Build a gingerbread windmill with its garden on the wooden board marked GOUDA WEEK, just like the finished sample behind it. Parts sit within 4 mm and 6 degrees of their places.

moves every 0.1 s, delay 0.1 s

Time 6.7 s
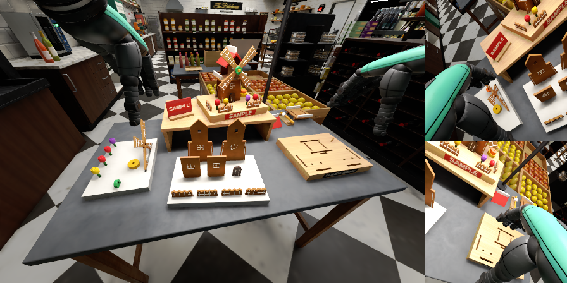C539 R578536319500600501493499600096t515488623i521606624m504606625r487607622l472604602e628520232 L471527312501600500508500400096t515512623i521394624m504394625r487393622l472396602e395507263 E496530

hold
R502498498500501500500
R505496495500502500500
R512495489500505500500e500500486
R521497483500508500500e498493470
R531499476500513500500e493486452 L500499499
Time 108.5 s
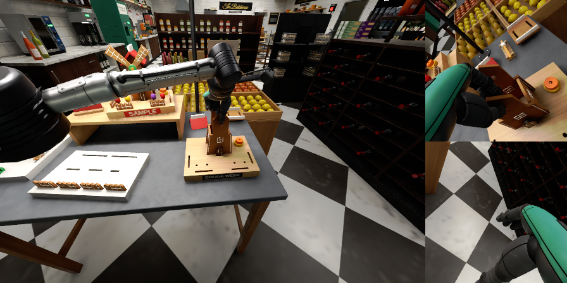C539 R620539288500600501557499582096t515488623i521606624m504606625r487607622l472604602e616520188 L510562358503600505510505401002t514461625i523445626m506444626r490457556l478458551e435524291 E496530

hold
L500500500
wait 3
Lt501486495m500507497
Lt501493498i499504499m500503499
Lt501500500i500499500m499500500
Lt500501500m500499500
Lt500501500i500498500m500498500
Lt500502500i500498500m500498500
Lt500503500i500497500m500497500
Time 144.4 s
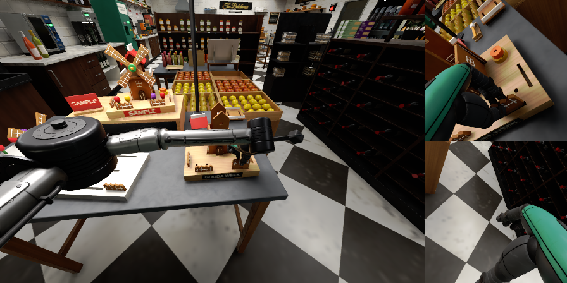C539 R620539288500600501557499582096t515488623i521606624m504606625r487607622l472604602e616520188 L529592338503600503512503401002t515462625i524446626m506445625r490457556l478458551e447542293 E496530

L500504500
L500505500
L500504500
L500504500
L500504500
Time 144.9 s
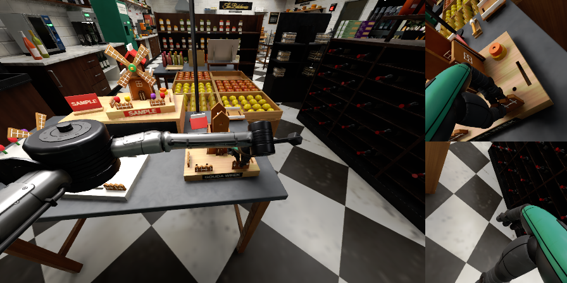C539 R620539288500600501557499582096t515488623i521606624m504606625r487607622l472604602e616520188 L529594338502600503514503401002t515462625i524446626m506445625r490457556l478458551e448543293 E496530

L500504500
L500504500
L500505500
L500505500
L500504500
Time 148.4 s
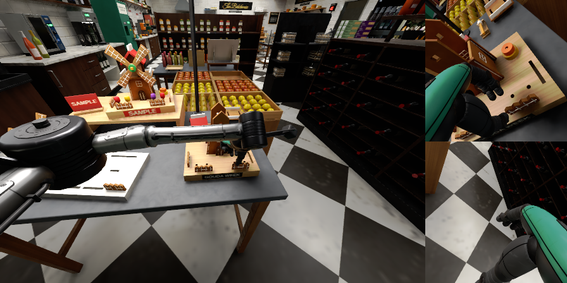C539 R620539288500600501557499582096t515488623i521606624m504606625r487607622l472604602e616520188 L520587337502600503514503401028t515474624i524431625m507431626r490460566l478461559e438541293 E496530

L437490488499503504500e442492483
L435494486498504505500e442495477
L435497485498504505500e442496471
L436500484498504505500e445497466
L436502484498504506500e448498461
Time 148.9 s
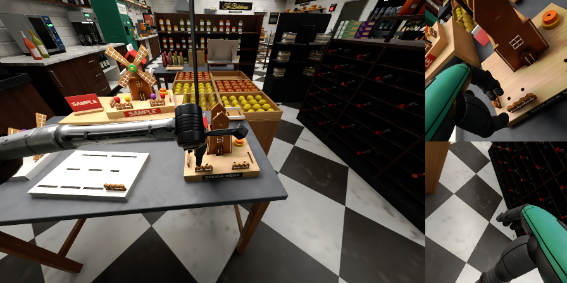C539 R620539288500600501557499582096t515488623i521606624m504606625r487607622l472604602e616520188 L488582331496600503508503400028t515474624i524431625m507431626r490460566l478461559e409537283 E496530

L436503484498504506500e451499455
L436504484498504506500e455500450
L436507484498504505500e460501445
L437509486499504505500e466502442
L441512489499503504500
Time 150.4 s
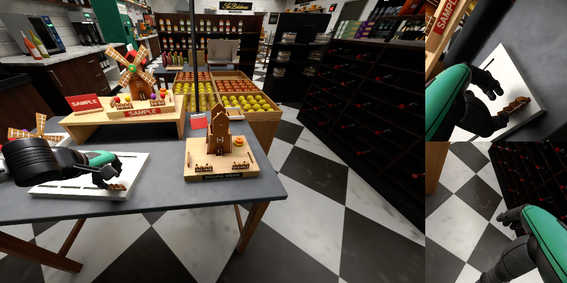C539 R620539288500600501557499582096t515488623i521606624m504606625r487607622l472604602e616520188 L423593318481598502496501400028t515474624i524431625m507431626r490460566l478461559e374538229 E496530

L500515500
L501517500499500500500t500496500i500504500m500506499
L501515500t500497500i500504500m500506499
L500509500t500497500i500504500m500505500
L500503500t500496500i500504500m500504500
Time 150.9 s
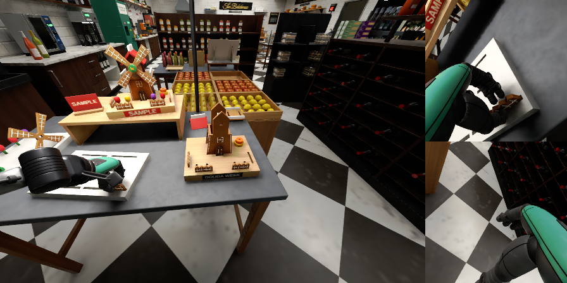C539 R620539288501600501557499582096t515488623i521606624m504606625r487607622l472604602e616520188 L423600318481598500496499400015t515468624i524437625m507440625r490460566l478461559e374540230 E496530

Lt500496500i500504500m500505500
Lt500496500i500504500m500505500
Lt499496500i500505500m500505500
Lt500501500i500505500m499500500
Li500505500
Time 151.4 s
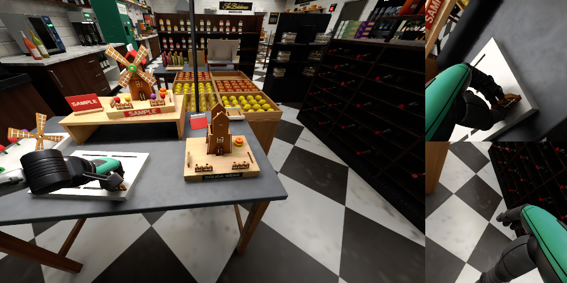C539 R620539288500600501557499582096t515488623i521606624m504606625r487607622l472604602e616520188 L423600318481598500496499400006t515465625i524443625m507446626r490460566l478461559e374540231 E496530

Li500505500
Lt500492498i499501499m500504499
Lt501487497i498502498m500506498r500499498l501500498
Lt501485496i498503498m500506498r500500497
Lt501488496i499505498m500506497r500500497l501500497
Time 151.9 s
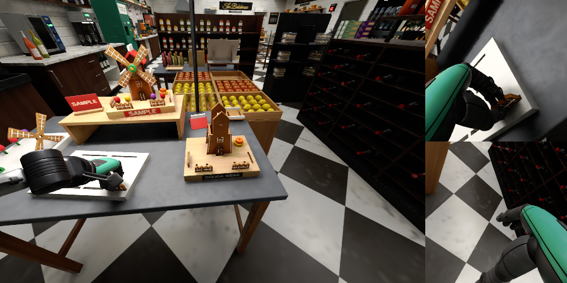C539 R620539288500600501557499582096t515488623i521606624m504606625r487607622l472604602e616520188 L423600318481598500496499400003t515464624i524445625m506446626r490460565l479460558e374540231 E496530

Lr500500497
Lr500500497l501500498
L500498500m499507497r500500497l500500498
L500491500
L500483500r500499497l500500498
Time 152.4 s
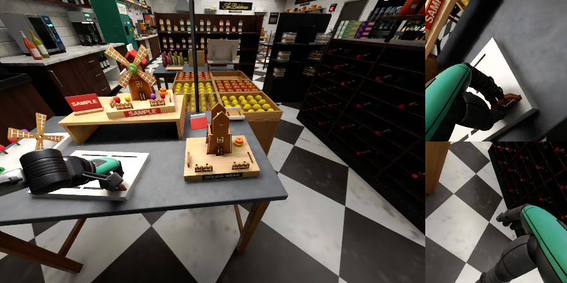C539 R620539288501600501557499582096t515488623i521606624m504606625r487607622l472604602e616520188 L423600318481598500496499400003t515463624i524446625m506446626r490460560l479460555e374540230 E496530

L502480500500501500500
L505481501500502500500r500499498l500499498
L515484503500503500500
L526486506500506500500r500499498
L540487509500509501500l500499499e507496534
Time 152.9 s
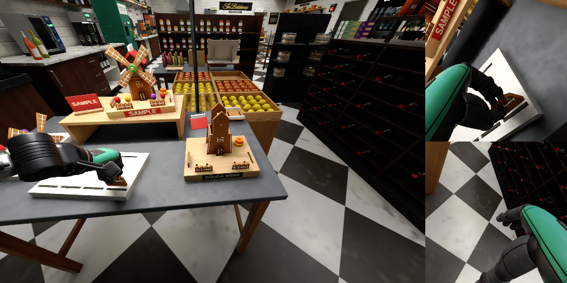C539 R620539288501600501557499582096t515488623i521606624m504606625r487607622l472604602e616520188 L426591318481598501493500400003t515463624i524446625m506446626r490459558l478460552e374539232 E496530

L550487511500511501500
L556488513501514500500r499498499l500499499
L559489513501516499500
L560490512500517499500
L560490512501518499500
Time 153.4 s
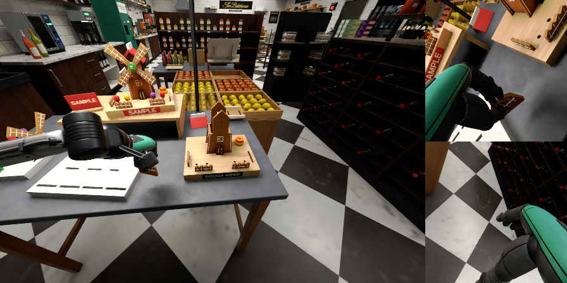C539 R620538288501600501557499582096t515488623i521606624m504606625r487607622l472604602e616520188 L452584324481598506472500404003t515463624i524446625m506447626r490457556l478458551e381536252 E496530

L560490513501520499500e530495540
L560491513501521499500e532494537
L560491513501522499500e533495534
L559492513501524499500e535498531
L559491513501525499500e536499528
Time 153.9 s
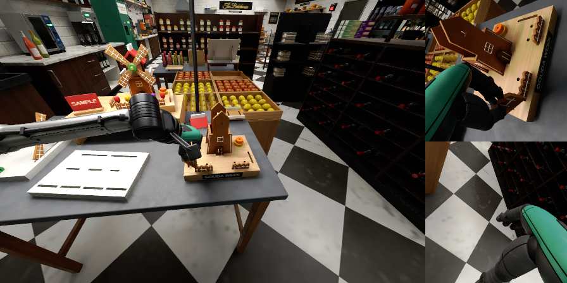C539 R620539288501600501557499582096t515488623i521606624m504606625r487607622l472604602e616520188 L487579331485598513436501423003t515463624i524446625m506447626r490457556l478458551e397535274 E496530

L559492514501526498500e538501526
L559495516501527498500e541503524
L558498520501527498500
L556501524501525498500
L554506526501521498500
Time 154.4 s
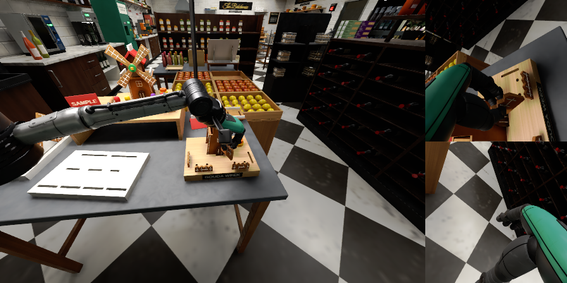C539 R620539288501600501557499582096t515488623i521606624m504606625r487607622l472604602e616520188 L519577340495598518408502461003t515463624i524446625m506447626r490457556l478458551e419535288 E496530

L548511526501517498500
L541517523501514498500
L529522518501511498500
L518525512502508499500
L508523507502505499500
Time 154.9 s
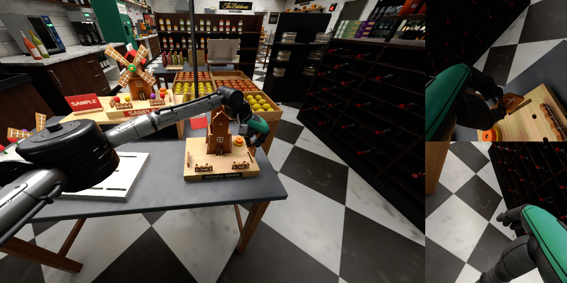C539 R620539288501600501557499582096t515488623i521606624m504606625r487607622l472604602e616520188 L540585351502598519401504487003t515463624i524446625m506447626r490457556l478458551e446543293 E496530

L503517503501503499500t500489497m499507496e505507499
L500509501
hold
L499501500
hold
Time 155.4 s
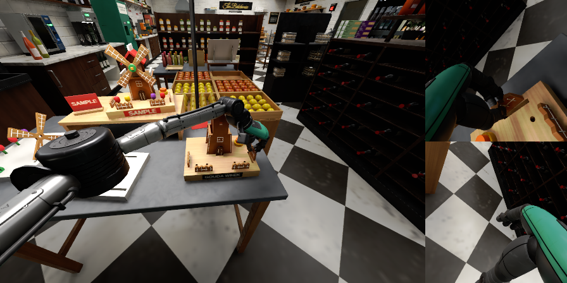C539 R620539288501600501557499582096t515488623i521606624m504606625r487607622l472604602e616520188 L542591352504598520401505491003t515464625i524446625m505447625r490457556l478458551e450546292 E496530

hold
hold
L500501500500502502500
L501502500499504504500e509494499
L501503500499504504500
L501502500499503503500e509493500
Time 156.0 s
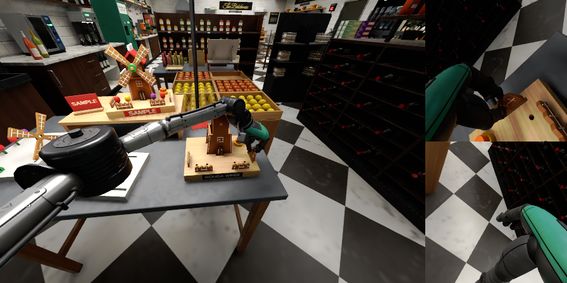C539 R620539288501600501557499582096t515488623i521606624m504606625r487607622l472604602e616520188 L542592352501598519400502495003t515464625i524446625m505447625r490457556l478458551e452546292 E496530

L500502500499502502500
L500500500500501501500
hold
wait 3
L500500499
L500501499
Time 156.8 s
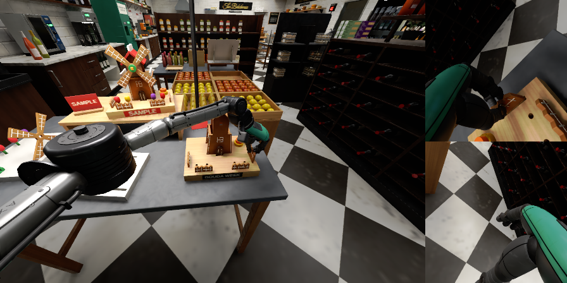C539 R620539288500600501557499582096t515488623i521606624m504606625r487607622l472604602e616520188 L542593352499598518400500497003t515464625i524446625m505447625r490457556l478458551e454544292 E496530

L500503500
L500504500
L500505500
L500505499
L500506500
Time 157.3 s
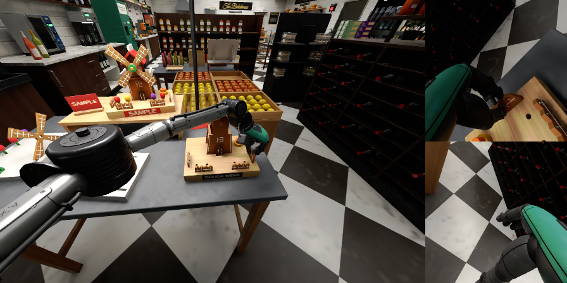C539 R620539288500600501557499582096t515488623i521606624m504606625r487607622l472604602e616520188 L542595352499598518400500497003t515464625i524446625m505447625r490457556l478458551e454545292 E496530

L500506500
L500506500
L500505499
L500505499
L500503500
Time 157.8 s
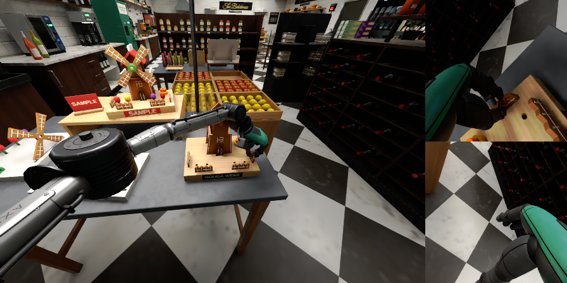C539 R620539288500600501557499582096t515488623i521606624m504606625r487607622l472604602e616520188 L542598352499598518400500497002t515464625i524446625m505447625r490457556l478458551e454546292 E496530

L500499500
hold
hold
Lt499489496i499504498
hold
